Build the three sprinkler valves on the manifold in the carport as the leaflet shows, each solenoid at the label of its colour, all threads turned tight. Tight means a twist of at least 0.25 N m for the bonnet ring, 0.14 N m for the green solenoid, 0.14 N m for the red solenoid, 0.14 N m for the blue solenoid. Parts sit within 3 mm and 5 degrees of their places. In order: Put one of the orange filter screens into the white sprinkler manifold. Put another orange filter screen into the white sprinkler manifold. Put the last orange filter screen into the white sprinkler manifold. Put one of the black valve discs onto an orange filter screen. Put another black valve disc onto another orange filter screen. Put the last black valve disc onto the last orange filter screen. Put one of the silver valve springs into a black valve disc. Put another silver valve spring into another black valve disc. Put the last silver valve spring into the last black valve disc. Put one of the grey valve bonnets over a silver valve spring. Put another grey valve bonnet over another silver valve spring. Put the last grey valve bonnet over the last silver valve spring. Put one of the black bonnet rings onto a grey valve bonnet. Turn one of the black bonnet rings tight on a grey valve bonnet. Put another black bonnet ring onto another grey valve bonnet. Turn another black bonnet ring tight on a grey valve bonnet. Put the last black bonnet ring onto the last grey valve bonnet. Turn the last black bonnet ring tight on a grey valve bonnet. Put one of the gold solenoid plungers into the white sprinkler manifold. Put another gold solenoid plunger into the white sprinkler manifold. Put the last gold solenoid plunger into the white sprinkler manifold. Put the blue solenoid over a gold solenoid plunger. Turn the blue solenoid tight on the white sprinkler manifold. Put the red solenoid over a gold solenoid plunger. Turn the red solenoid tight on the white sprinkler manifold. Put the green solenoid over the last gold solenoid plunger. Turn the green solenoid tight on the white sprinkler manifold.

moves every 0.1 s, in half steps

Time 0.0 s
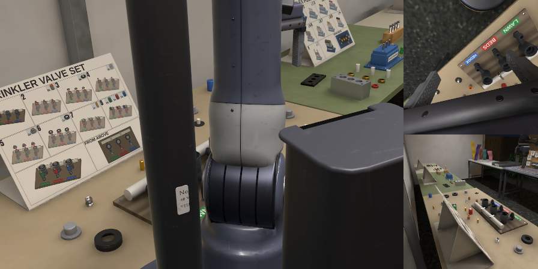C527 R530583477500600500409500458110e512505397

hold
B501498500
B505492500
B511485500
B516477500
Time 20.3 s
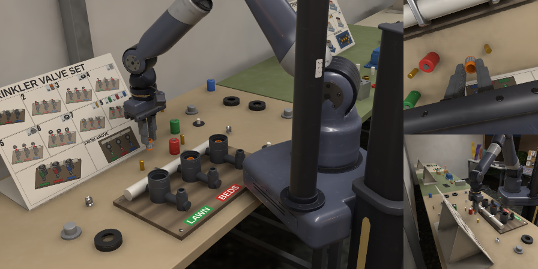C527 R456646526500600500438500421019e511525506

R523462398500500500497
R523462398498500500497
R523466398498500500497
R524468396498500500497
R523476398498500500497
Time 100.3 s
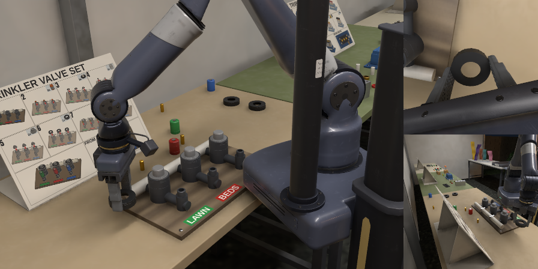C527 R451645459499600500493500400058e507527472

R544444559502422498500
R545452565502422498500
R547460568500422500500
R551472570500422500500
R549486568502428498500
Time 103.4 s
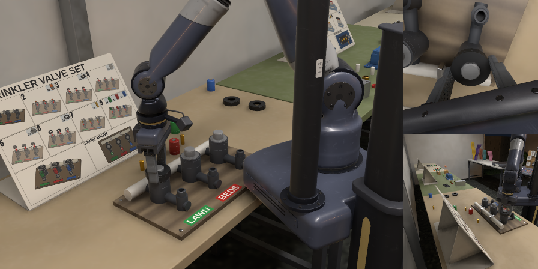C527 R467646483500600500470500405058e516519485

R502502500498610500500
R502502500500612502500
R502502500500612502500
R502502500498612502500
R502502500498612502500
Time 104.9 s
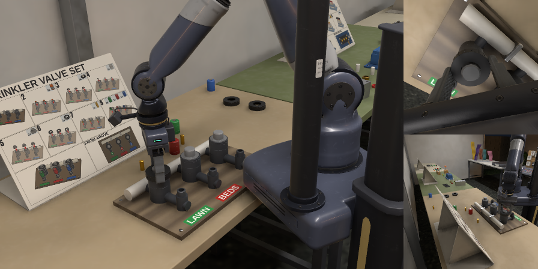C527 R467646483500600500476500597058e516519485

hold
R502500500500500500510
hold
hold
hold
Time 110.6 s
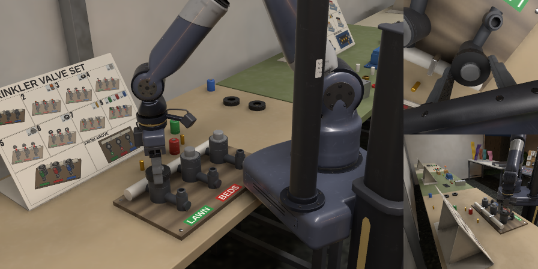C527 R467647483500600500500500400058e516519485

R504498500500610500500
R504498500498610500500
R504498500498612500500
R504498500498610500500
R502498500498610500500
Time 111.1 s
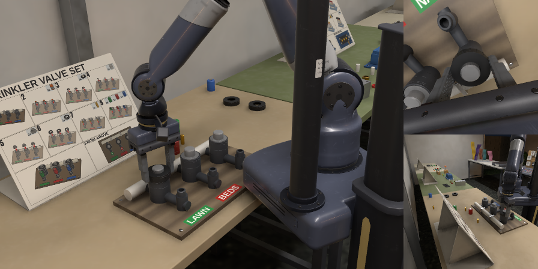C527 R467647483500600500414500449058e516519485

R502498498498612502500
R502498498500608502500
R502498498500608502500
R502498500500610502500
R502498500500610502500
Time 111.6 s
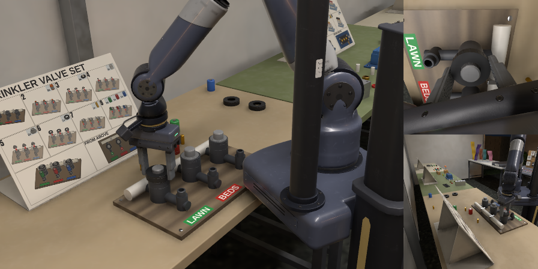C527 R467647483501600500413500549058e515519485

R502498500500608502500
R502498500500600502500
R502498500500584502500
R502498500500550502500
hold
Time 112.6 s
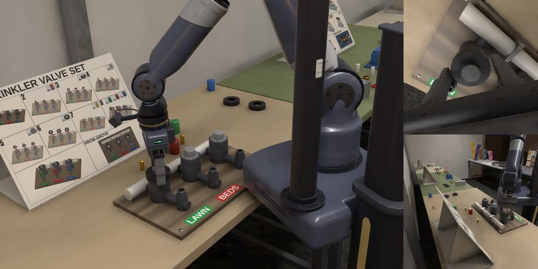C527 R467647483500600500476500597068e515519485

hold
R502500500500480500500
R502498500502448500500
R500498500502420500500
R502498500500400500500
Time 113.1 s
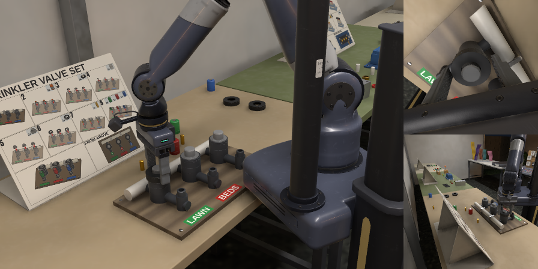C527 R467647483500600500444500583067e516519485

R502500500500392500500
R502500500500390500500
R502500500500390500500
R502498502500390500500
R502498502500388500500
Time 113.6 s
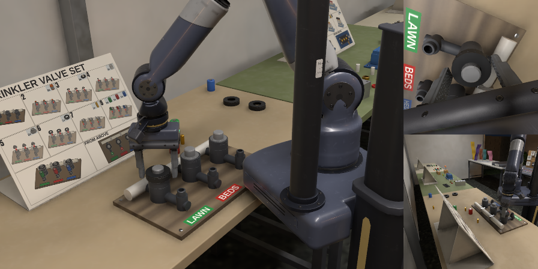C527 R467647483500600500400500494067e516519485

R502498500500390500500
R502500500500390500500
R502500500500390500500
R500498500500390500500
R500498500502390500500
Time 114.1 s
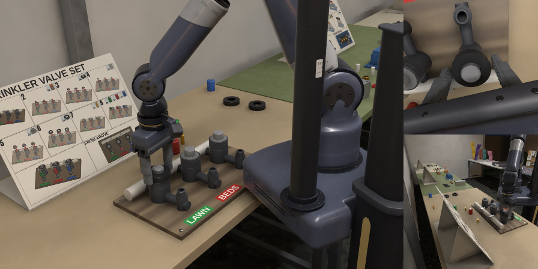C527 R467647483500600500455500411067e516519485

R502498500502390500500
R502500500500388500500
R502500502500390500500
R502498502500390500500
R502498500502390500500
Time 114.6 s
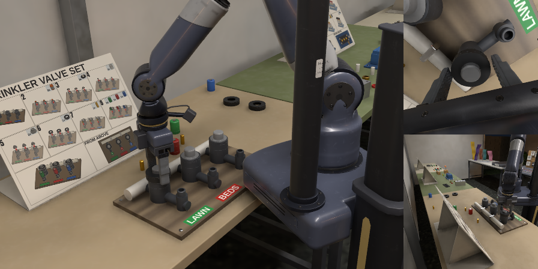C527 R467647483500600500555500416067e516519485

R502498500502390500500
R502500500500390500500
R502500500500390500500
R502500500500394500500
R502498500500406500500
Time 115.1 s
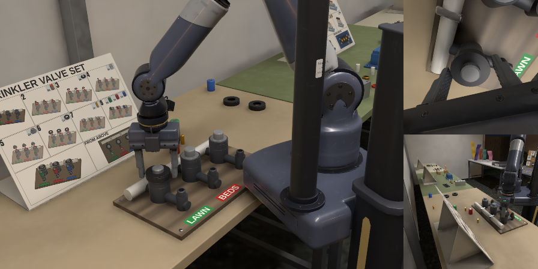C527 R467647483500600500600500504067e516519485

R502498500500434500500
R502498500502470500500
hold
R502500500500500500500
R502500502500500500483
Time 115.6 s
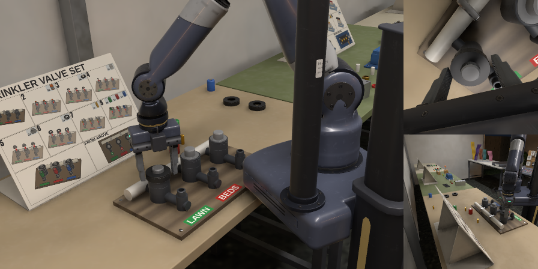C527 R467647483500600500594500534067e516519485

hold
R500498500
hold
hold
hold
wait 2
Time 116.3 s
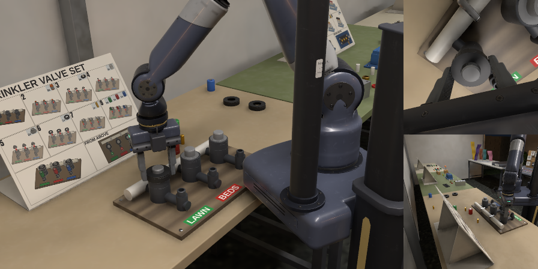C527 R467647483500600500594500534058e515519485

R502498500498534500500
R502498500498572502500
R502498500500594502500
R502498500500606500500
R502498500500608500500
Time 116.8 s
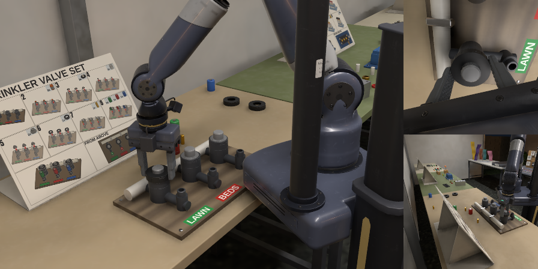C527 R467647483500600500591500460058e515519485

R502498500500610502500
R502498500500612502500
R502498500500610502500
R502498500500610502500
R502498500500610500500
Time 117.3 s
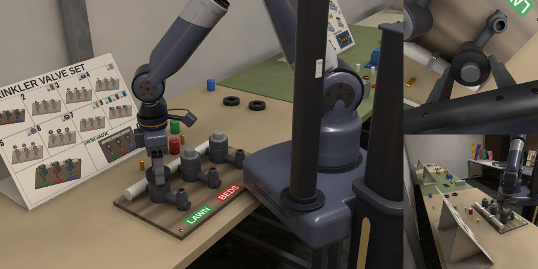C527 R467647483500600500511500401058e515519485

R502498500500610500500
R502498500500610500500
R502498500500610502500
R502498500500612502500
R502498500498610500500
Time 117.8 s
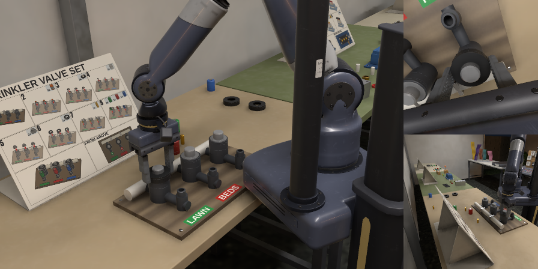C527 R467648483500600501419500441058e515519485

R502498500498610502500
R502498500500610502500
R502498500500610502500
R502498500500610502500
R502498500500610502500
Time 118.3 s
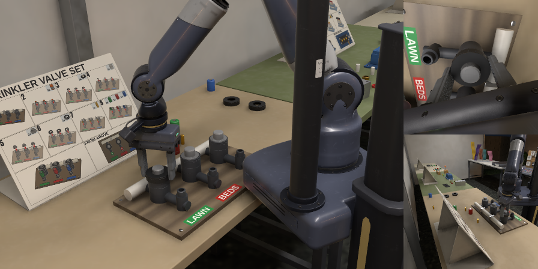C527 R467648483501600500408501540058e515519485

R502498500500612502500
R502498500500608502500
R502498500500600502500
R502498500500584502500
R502498500500548502500
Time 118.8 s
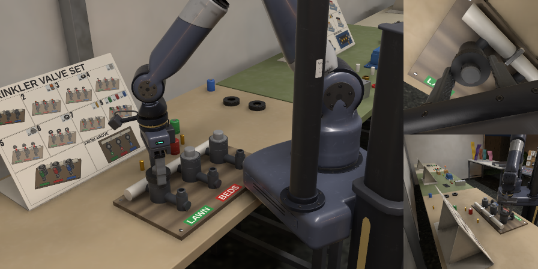C527 R467648483500600500473500596058e515519485

hold
R502498500500502500500
hold
R502498500500500500510
R502498500500500500509
hold
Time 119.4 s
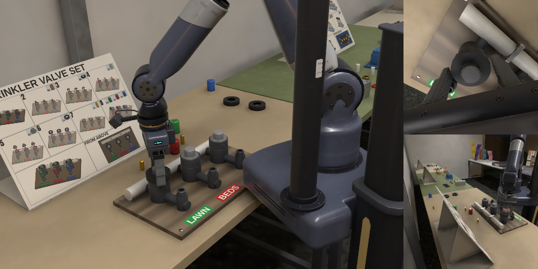C527 R467648483500600500476500597067e515519485

hold
R502500500500496500500
R502500500500476500500
R502498500500450500500
R502498500502422500500
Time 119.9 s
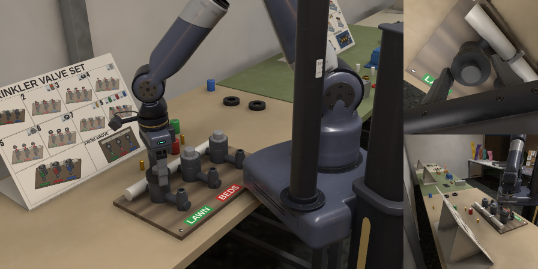C527 R467648483500600500458500591067e515519485

R502498500502402500500
R502500500500392500500
R502500502500390500500
R502500502500392500500
R502498500500390500500
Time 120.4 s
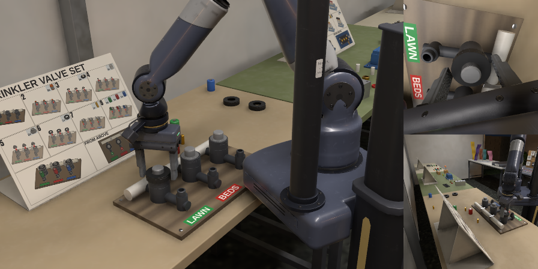C527 R467648483500600500401500514067e515519485

R502498500500390500500
R502498500500388500500
R502500500500392500500
R502500500500390500500
R502498500502388500500
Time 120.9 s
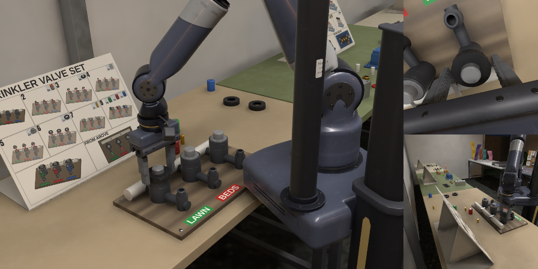C527 R467648483500600500438500422067e515519485

R502498500502390500500
R500498500500390500500
R500500502500390500500
R502500502500388500500
R502498500502388500500
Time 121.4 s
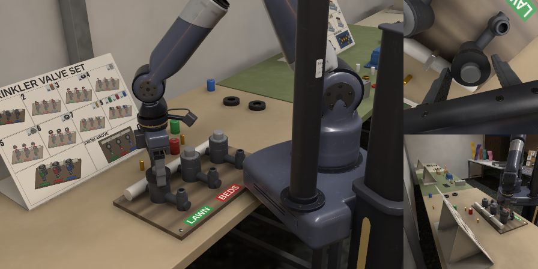C527 R467648483500600500537500407067e515519485

R502498500502392500500
R502498500500390500500
R502500500500388500500
R502500500502390500500
R502500500502390500500
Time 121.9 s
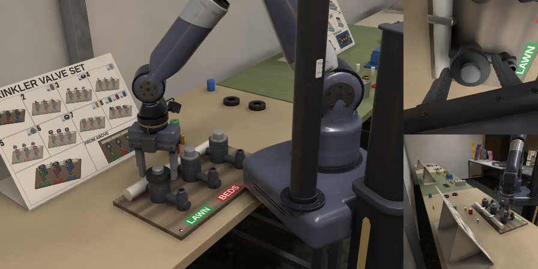C527 R467648483500600500599500485067e515519485

R502498500500390500500
R502498502500390500500
R502498502500392500500
R502498500500392500500
R502500500500392500500
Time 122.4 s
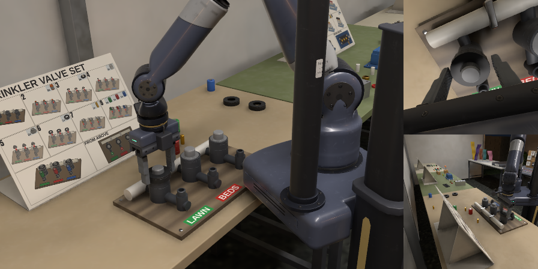C527 R467648483500600500563500578067e515519485

R500500500502412500500
R500498500500438500500
R502498500500466500500
hold
hold
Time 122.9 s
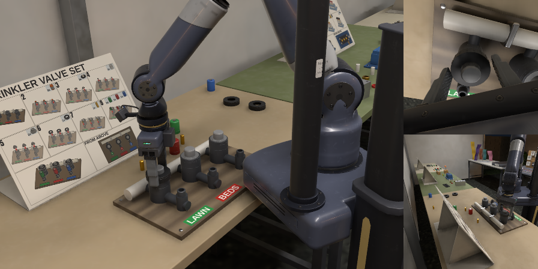C527 R467648483500600500517500599067e515519485

R502500500500502502483
hold
R502498500500500500500
hold
hold
hold
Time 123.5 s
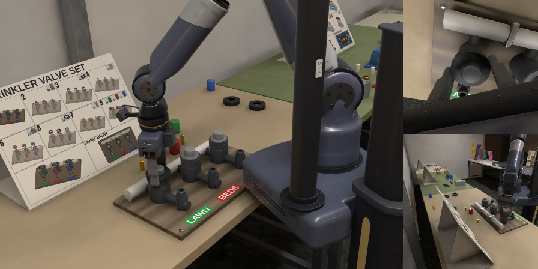C527 R467648483500600500518500598058e515519485

R502498500500540500500
R502498500500580500500
R502498500498600500500
R502498500498606500500
R502498500500612500500
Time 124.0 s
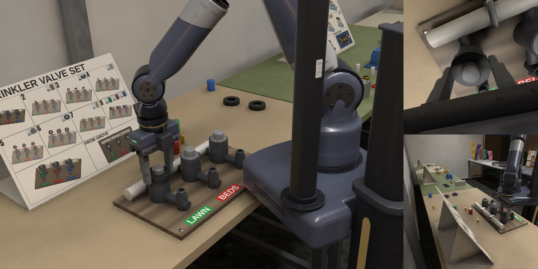C527 R467648483500600500577500564058e515519485

R502498500500608502500
R502498500498608502500
R502498500498612502500
R502498502500610502500
R502498502500612502500
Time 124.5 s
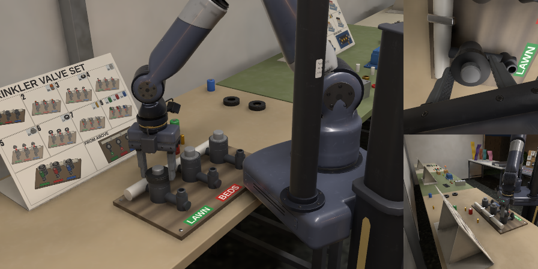C527 R467648483500600500594500466058e515520485

R504498500500612502500
R504498500500612500500
R504498500500610500500
R504498500500610500500
R504498500500610500500
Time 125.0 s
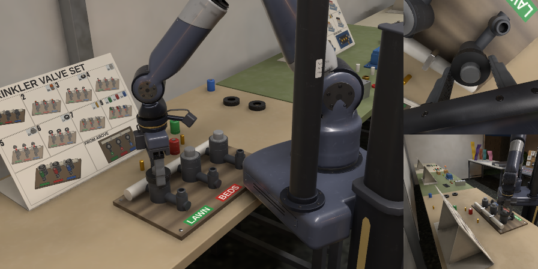C527 R466648483500600500517500402058e515520485

R504498500500610500500
R504498500500610500500
R504498500500610500500
R504498500500610500500
R504498498500610502500
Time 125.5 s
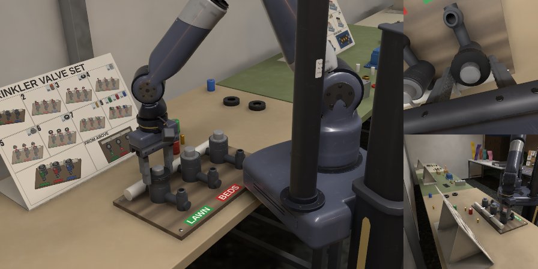C527 R467648483500600500423500436058e515520485

R504498498500608502500
R504498498498610502500
R502498498498612502500
R502498498498610502500
R502498498500604502500
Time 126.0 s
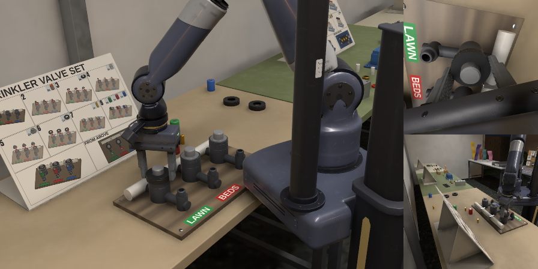C527 R467648483500600500406500533058e514520485

R502498498500592502500
R502498498500560502500
R502498498500532502500
R502498500500518502500
R502498500500516502500
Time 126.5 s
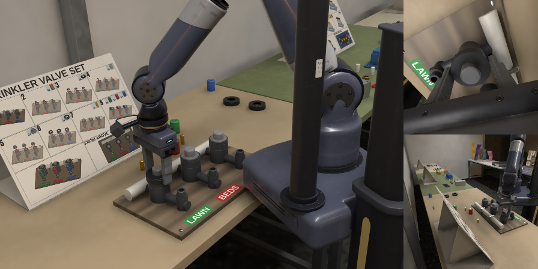C527 R467648483500600500434500575058e515520485

R502498500500516500500
R502498500500516500500
R502498498500516500500
R502498498500516500500
R502498500500516500500
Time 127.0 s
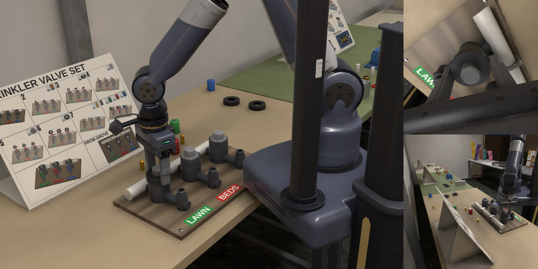C527 R467648483500600500446500584058e515520485

R502498500500516500500
R502498500500500500500
hold
hold
hold
hold
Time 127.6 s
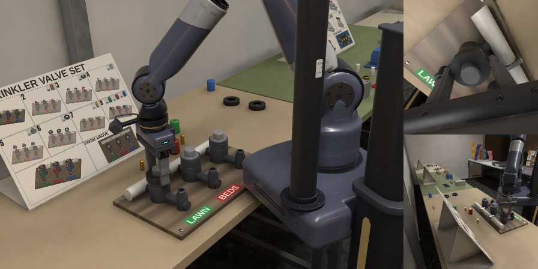C527 R467648483500600500449500586058e514520485

R502498500500502500500
R502498500500506500500
R502498500500508500500
hold
hold
R502498500500504500510
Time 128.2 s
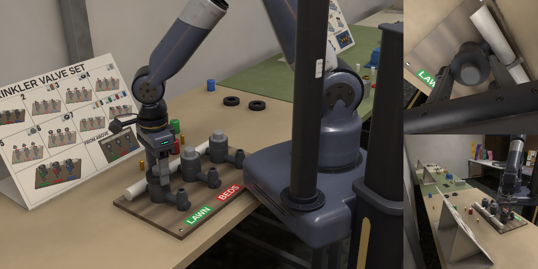C527 R467648483500600500451500587058e514520485

R502498500500502500509
hold
hold
R502496500
R502480500
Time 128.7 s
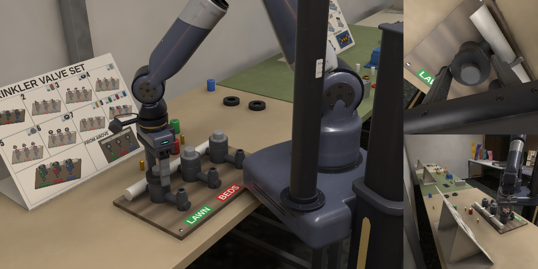C527 R467648483501600500451500587067e515520485

R504458504
R512440519500494502500
R522440537500486500500
R537462563500474500500
R547490584500466500508
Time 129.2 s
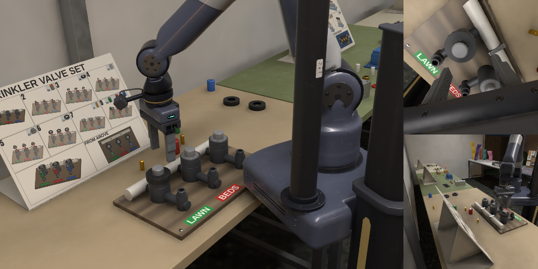C527 R471636491500600500442500582067e527513489

R552502592500462500500
R552502592502462500500
R554502595502462500500
R554502595502462500500
R554504595502462498500
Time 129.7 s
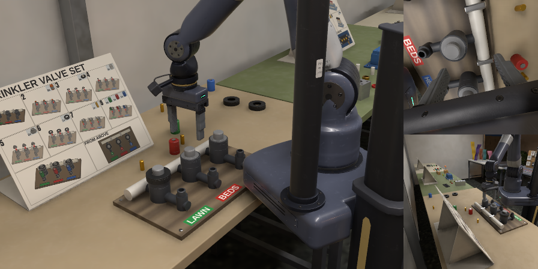C527 R484636516499600499417500556075e534511498

R554504595502462498500
R554504593502462498500
R554504595502462498500
R552504594500462500500
R554508595500460500500
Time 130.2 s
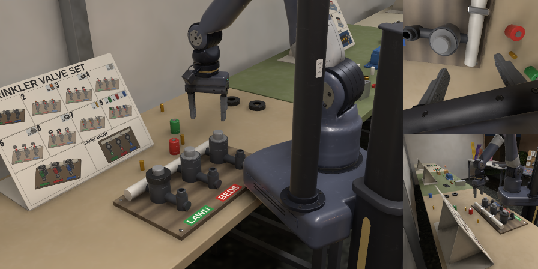C527 R498637542499600499403500523075e538512509

R554514593502462498500
R552518592502462498500
R552520592502462498500
R552520592502462500492
R552520592502462500500
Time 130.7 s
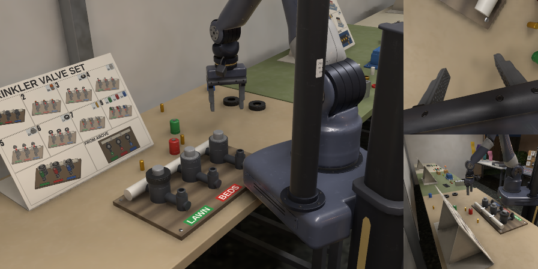C527 R511642567499600499401499487072e540517524

R552520590502462498500
R552522590502462498500
R552522592502462500500
R552520590500462500500
R552520590500462498500
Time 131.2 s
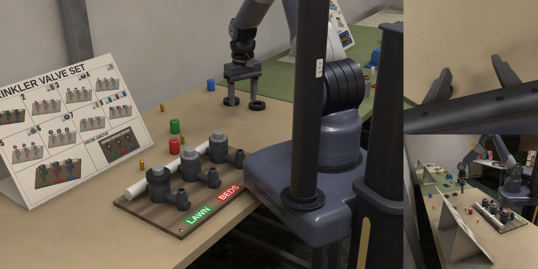C527 R525648592499600499412499453067e545525541

R552520590502462498500
R551520588502462500500
R549522584502464500500
R544524575502468498508
R529526549502478498500
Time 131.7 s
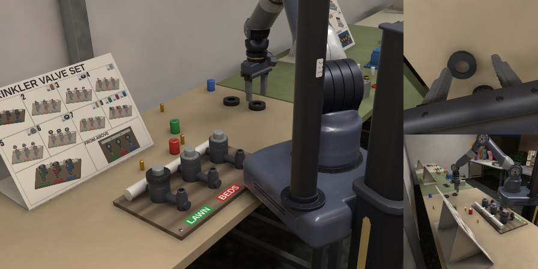C527 R537654616500600500433499426067e551538555

R515526526502488500500
R505514507
R502502500
hold
hold
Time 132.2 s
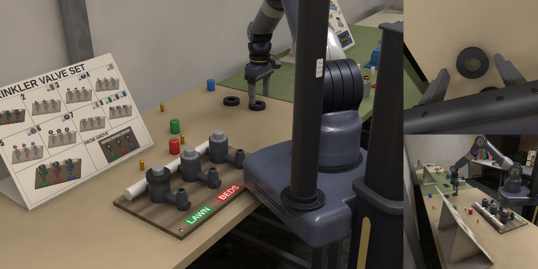C527 R539658620500600500437500422075e552542559

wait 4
R498498496
hold
hold
hold
R498508502
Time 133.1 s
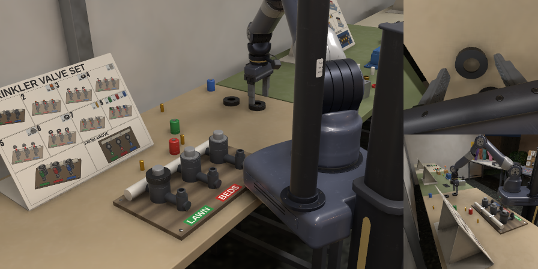C527 R539658620500600500437500422075e551541558

R494520503500498500500
R494526503
R498524502
R500518500
R500512500500500500475
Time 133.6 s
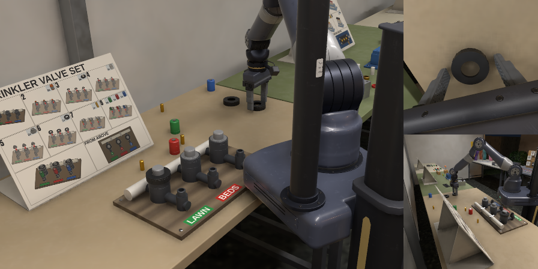C527 R537664620500600500438500422075e550546561

R500506500
hold
hold
hold
hold
R500496496500500500492
